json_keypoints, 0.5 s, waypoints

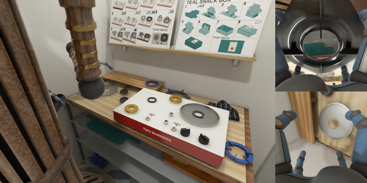R 602 -53 980, 55 -28 -79, -18 88 -44, 180, tips 0 -100 179, 99 0 179, 0 99 179, -99 0 179. L 220 166 906, 14 -10 -98, -17 98 -13, 195, tips 0 126 167, 127 0 167, 0 -127 167, -127 0 167. Base. Camera -374 -473 1362, 88 11 -47, 12 -99 -1
{"right": {"points": [536.2, -19.1, 1074.6, 619.6, -140.7, 1023.5, 584.0, 35.4, 936.3], "thumb": [0.0, -100.0, 178.8], "index": [99.2, -0.1, 179.3], "middle": [0.3, 99.3, 179.3], "ring": [-99.2, -0.3, 179.4]}, "left": {"points": [202.8, 178.5, 1024.3, 201.4, 271.6, 892.6, 238.0, 61.0, 919.6], "thumb": [0.0, 126.4, 167.2], "index": [126.6, 0.4, 167.4], "middle": [0.2, -126.8, 167.5], "ring": [-126.8, 0.2, 167.5]}, "base": [0.0, 0.0, 0.000]}

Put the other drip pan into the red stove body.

{"right": {"points": [535.9, -18.9, 1032.8, 619.3, -140.9, 981.7, 583.7, 35.7, 894.4], "thumb": [0.0, -100.1, 178.8], "index": [99.7, 0.6, 179.1], "middle": [0.3, 100.1, 179.0], "ring": [-99.7, 0.1, 179.1]}, "left": {"points": [203.0, 178.7, 983.5, 201.6, 271.7, 851.7, 238.2, 61.1, 878.9], "thumb": [-6.0, 85.4, 178.2], "index": [60.6, 0.3, 180.4], "middle": [1.0, -60.8, 179.5], "ring": [-63.8, -0.8, 179.4]}, "base": [0.1, 0.0, 0.000]}
